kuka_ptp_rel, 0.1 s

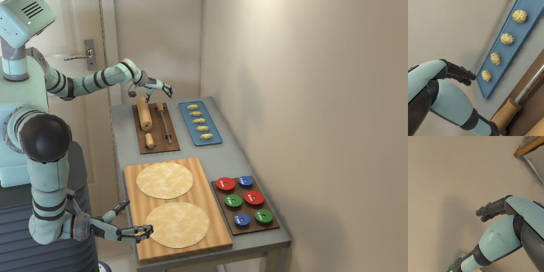R joints 160 89 114 142 -27 -119 -59, 266 -459 222, 93 36 -1, 36 -92 -14, 81, tips 13 -10 103, 18 89 104, 3 89 105. L joints 24 43 -11 118 47 -100 50, 513 318 92, 20 30 -93, -98 11 -17, 81, tips 13 10 103, 18 -89 104, 3 -90 105. Torso joints 272. Base. Camera 139 -1233 979, 29 78 -56, 94 -33 3

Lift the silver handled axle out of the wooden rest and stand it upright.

R: PTP_REL {A1 0.58, A2 0.32, A3 -0.58, A4 -0.17, A5 -0.35, A6 0.18, A7 -0.22}
L: PTP_REL {A1 -0.21, A2 -0.82, A3 0.63, A4 0.24, A5 -0.18, A6 -0.50, A7 -0.56}
